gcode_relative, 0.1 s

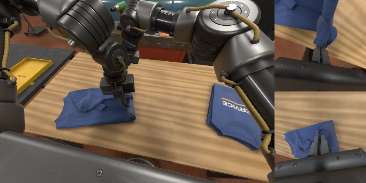R 557 179 187, 8 30 -95, 29 -92 -27, 6. L 344 121 198, -5 -9 -99, 27 -96 7, 3. Base. Head 12 52. Camera 124 16 560, 61 12 -78, 20 -98 0

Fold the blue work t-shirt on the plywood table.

T1 G91 G1 X-2.4 Y5.9 Z2.0 A0.8 B-0.3 C0.0 S6.5
T2 G91 G1 X-2.0 Y6.1 Z2.1 A-0.7 B0.1 C-0.1 S0.1
